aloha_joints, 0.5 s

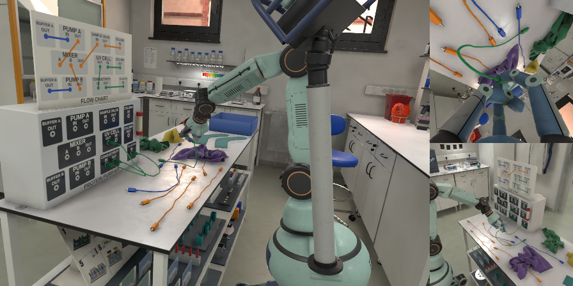R joints 7 -7 119 -50 39 78, 425 -180 151, 35 -56 -75, 53 -55 65, 18, tips 0 28 102, 12 1 142, -11 -1 142. Torso joints 145. Base. Camera 10 928 455, 27 -93 -25, -95 -29 8
[0.126, -0.121, 2.084, -0.881, 0.686, 1.357, 0.13, 0.000, 0.028, 0.102, 0.012, 0.001, 0.142, -0.011, -0.001, 0.142, 0.145, 0.000, 0.000, 0.000]

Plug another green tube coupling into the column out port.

[0.170, -0.056, 1.958, -0.536, 0.421, 0.638, 0.02, 0.000, 0.028, 0.102, -0.008, -0.003, 0.131, 0.007, -0.004, 0.131, 0.145, 0.000, 0.000, 0.000]
